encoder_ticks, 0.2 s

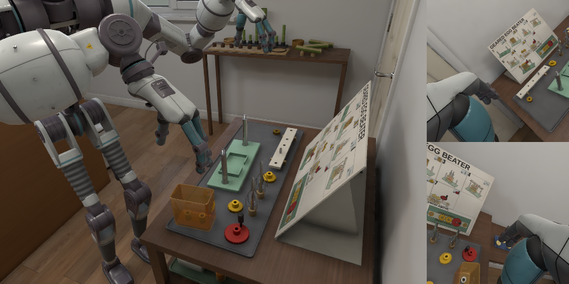R joints 96 42 -75 121 49 -90 74, 667 -65 241, -1 0 -100, 100 0 -1, 119, tips 21 -14 152, 30 130 154, 6 130 155. L joints 4 51 52 134 69 -100 11, 419 529 289, 0 0 -100, -100 0 0, 119, tips 21 14 152, 33 -129 154, 9 -130 154. Torso joints 503. Base. Camera 1102 -402 605, -59 60 -54, 74 67 -6
3143,2523,1191,3422,2601,1022,2890,119,21,-14,152,30,130,154,6,130,155,2088,2631,2640,3575,2831,912,2175,119,21,14,152,33,-129,154,9,-130,154,503,0,0,2048

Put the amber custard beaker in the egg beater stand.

3142,2527,1191,3422,2603,1034,2873,119,21,-11,153,30,127,155,6,126,155,2088,2631,2640,3576,2831,912,2175,116,21,11,153,33,-123,155,9,-126,154,503,0,0,2048
